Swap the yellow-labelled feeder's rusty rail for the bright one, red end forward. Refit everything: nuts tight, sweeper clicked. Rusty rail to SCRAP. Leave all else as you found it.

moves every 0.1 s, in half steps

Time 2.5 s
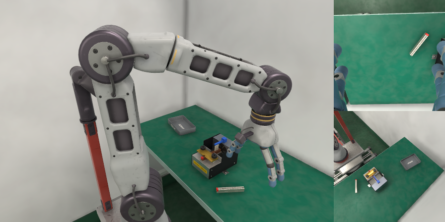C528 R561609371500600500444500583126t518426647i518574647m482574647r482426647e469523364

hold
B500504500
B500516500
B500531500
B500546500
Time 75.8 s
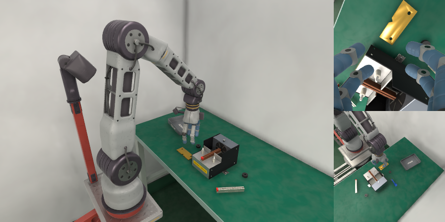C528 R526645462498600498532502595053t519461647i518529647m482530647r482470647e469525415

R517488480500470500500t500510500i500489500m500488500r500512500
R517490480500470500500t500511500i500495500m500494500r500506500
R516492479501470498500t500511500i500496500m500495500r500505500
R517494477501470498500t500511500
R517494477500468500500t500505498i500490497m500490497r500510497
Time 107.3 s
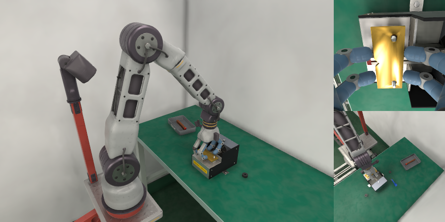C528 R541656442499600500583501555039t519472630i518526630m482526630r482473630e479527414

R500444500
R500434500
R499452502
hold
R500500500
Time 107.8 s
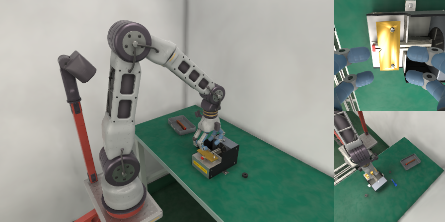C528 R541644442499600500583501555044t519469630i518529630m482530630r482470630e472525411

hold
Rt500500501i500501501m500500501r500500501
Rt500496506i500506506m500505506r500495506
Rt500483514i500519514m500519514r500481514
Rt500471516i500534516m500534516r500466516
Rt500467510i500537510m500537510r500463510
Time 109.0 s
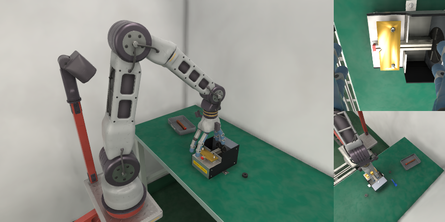C528 R542643442499600500583501556126t519426647i518573647m482574647r482427647e472525411

R513484494500492500500t500509500i500492500m500492500r500508500
R519484493500490500500t500511500i500490500m500490500r500510500
R523486491500486500500t500509500i500489500m500490500r500510500
R527488487500482500500t500507499i500489499m500490499r500511499
R533490485500478500500t500505499i500489499m500490499r500511499
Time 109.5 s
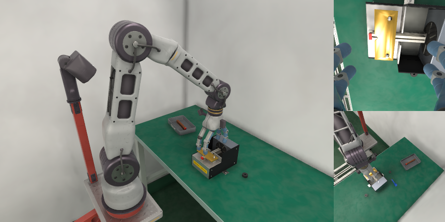C528 R546640440499600500577501564102t519441647i518558647m482559647r482441647e473525410

R536490485500474500500t500505500i500489500m500490500r500511500
R537490483498470499500t500506500i500489500m500490500r500510500
R538492481498470499500t500507500i500489500m500489500r500511500
R540494482500470500500t500508500i500488500m500488500r500512500
R537494483500470500500t500508500i500488500m500488500r500512500
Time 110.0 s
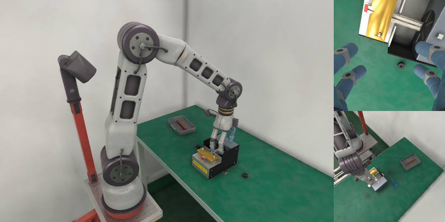C528 R556637435499600499558501582076t519450647i518542646m482543647r482458646e479526411

R536496485500468500500t500509500i500488500m500488500r500512500
R536498485498468499500t500509500i500488500m500488500r500512500
R534502484498470499500t500509500i500488500m500488500r500512500
R534502484501470498500t500509500i500495500m500494500r500505500
R534510484501470498500t500510500i500495500m500495500r500505500
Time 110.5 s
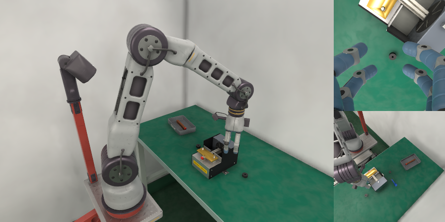C528 R565637431500600499533501594045t519464647i518525646m482527647r482474646e485528411

R533512485500468500500t500511500m500496500r500503500
R529520488500468500500t500501500i500498500m500498500r500502500
R527524487500470500500t500512496i500480493m500479493r500520493
R524528489499470497500t500502500i500499500m500499500r500501500
R521532490498470499500t500504501i500503501
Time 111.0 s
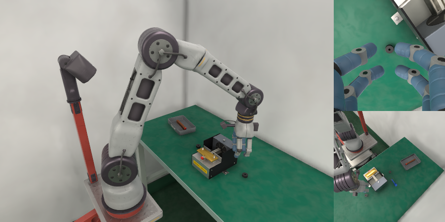C528 R573642428500600499506501600020t519478645i518513643m482514644r482486643e493531411

R517536492500470500500t500499502
R514540492500470500500
R510538495501472498500
R507536497501474498500
R506534499500478500500
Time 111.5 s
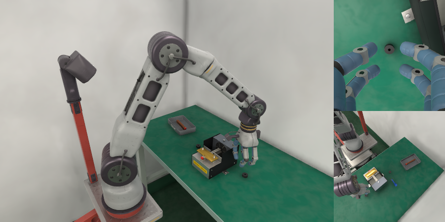C528 R576652426501600500480500598030t519476647i518523646m482523647r482478646e499534411

R504532498500482500500
R503528499498486499500
R501526498500488500500
R502524501500490500500
R501520498500492500500
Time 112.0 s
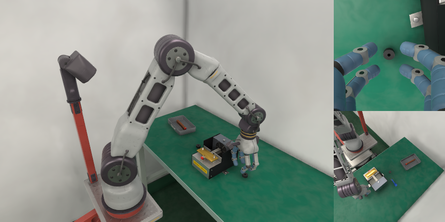C528 R577659426500600500468501595031t519476647i518523646m482523647r482477646e504536412

hold
R500504500
hold
hold
R501520498501500498500
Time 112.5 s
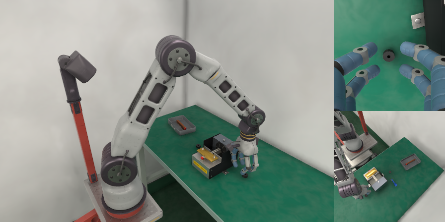C528 R577661426501600499466501594031t519476647i518523646m482523647r482477646e505537412

R501540498
R501550498
R501542498
R501534498
R500522500
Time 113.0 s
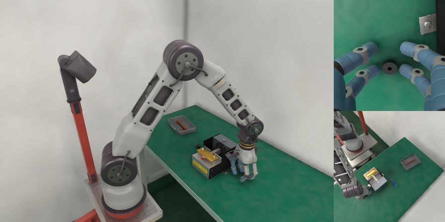C528 R577671425501600500466501594031t519476647i518523646m482523647r482477646e511541413

R500512500
hold
hold
Rt500504500i500498500m500492500r500508500
Ri500494500
Ri500491500
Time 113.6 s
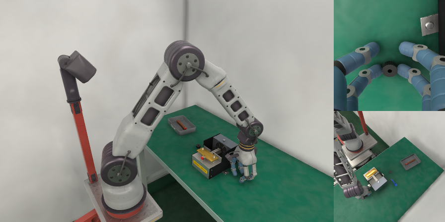C528 R577672425501600500466501594024t519480647i518520647m482518647r482482647e511541414

Ri500490500m500495500r500505500
Ri500498500m500491499r500508499
Ri500503500m500488498r500511498
Ri500505500m500486496r500514497
R500502500500502500500i500504500m500484494r500516495
